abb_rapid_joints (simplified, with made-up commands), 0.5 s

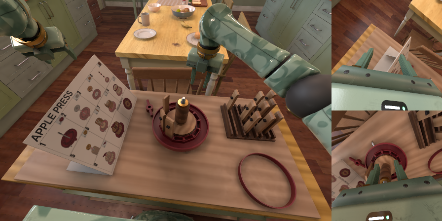R joints 88 10 -67 63 116 -128 111, 596 -71 240, 0 1 -100, -30 -95 -1, 40. L joints 95 70 -74 109 94 -103 94, 557 424 334, 52 24 -82, 43 -90 1, 72. Torso joints 288. Base. Head 7 52. Camera 161 9 597, 62 7 -78, 12 -99 0
T_ROB_R: MoveAbsJ [87.8,9.7,-67.2,62.7,115.7,-127.5,111.2], v10, fine, tool0;
T_ROB_R: g_MoveTo 39.5;
T_ROB_L: MoveAbsJ [94.8,70.5,-73.6,108.9,93.6,-102.8,94.0], v10, fine, tool0;
T_ROB_L: g_MoveTo 72.2;
Set_torso [288.1];
Set_base [0.0,0.0,0.0];
Set_head [6.8,51.7];

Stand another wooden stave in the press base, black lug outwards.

T_ROB_R: MoveAbsJ [85.6,19.4,-61.0,57.4,112.1,-128.3,83.5], v300, fine, tool0;
T_ROB_L: MoveAbsJ [94.8,70.4,-73.7,108.9,93.7,-102.8,94.1], v10, fine, tool0;
Set_base [0.1,0.0,0.0];
